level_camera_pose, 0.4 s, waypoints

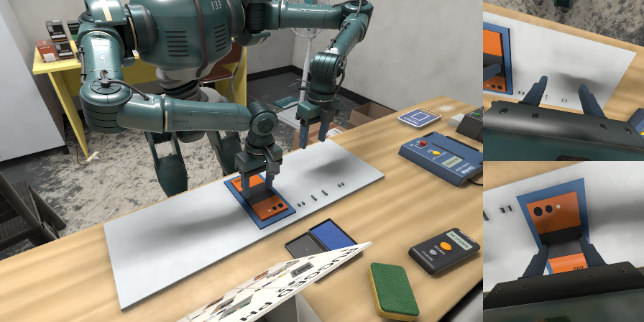R 40 489 513, 0 100 0, -86 0 -50, 61. L 201 420 637, 0 100 0, 86 0 50, 61. Base. Camera 533, 0 61 79, 100 1 0
R510622378500600500414500450061 L550605409500600500586500550061 B500500500

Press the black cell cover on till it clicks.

R499612372 L550605409500600500587500550061
